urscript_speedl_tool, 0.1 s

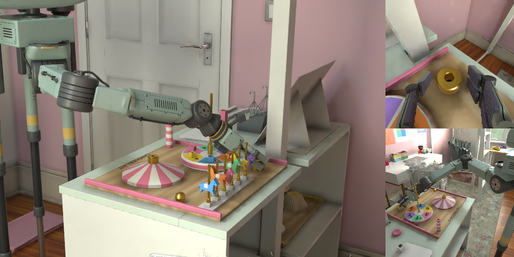R 202 558 1582, 76 62 22, 28 0 -96, 70. Base. Camera 1364, 0 28 96, 100 -1 0

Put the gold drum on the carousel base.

speedl(in_tool([-0.010, 0.001, 0.006, 0.00, 0.00, 0.00]), a=5)
rq_move(192)
set_base([0.000, 0.000, 0.00])
